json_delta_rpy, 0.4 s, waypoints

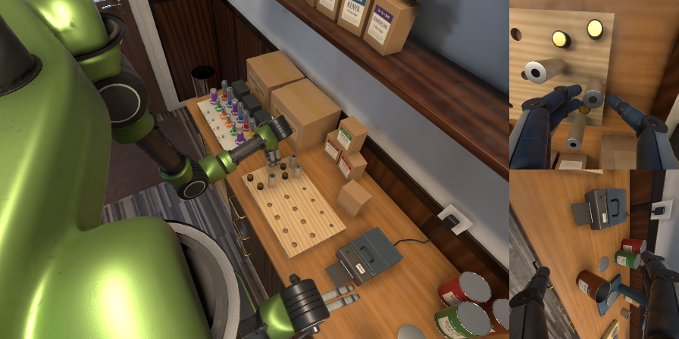R 362 -248 206, 68 -7 -73, 73 -8 68, 126, tips 0 -75 146, 12 74 147, -12 74 147. L 501 328 94, 0 -6 -100, 2 100 -6, 36, tips 0 27 146, 12 -26 147, -12 -26 147. Base. Camera 143 -291 996, 25 53 -81, 90 -44 -2

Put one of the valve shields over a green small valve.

{"right": {"position": {"x": -0.2, "y": 0.0, "z": 0.0}, "rotation": {"roll": -0.2, "pitch": -0.1, "yaw": 0.6}, "index": {"index_x": 0.0, "index_y": -0.1, "index_z": 0.0}, "middle": {"middle_x": 0.0, "middle_y": -0.1, "middle_z": 0.0}}, "left": {"position": {"x": 0.0, "y": 0.0, "z": -8.7}, "grip": 0.17, "thumb": {"thumb_x": 0.0, "thumb_y": -7.9, "thumb_z": 0.0}, "index": {"index_x": 0.0, "index_y": 9.3, "index_z": 0.0}, "middle": {"middle_x": 0.0, "middle_y": 7.8, "middle_z": 0.0}}, "base": {"forward": 0.0, "left": 0.1, "turn_left": 0.0}}
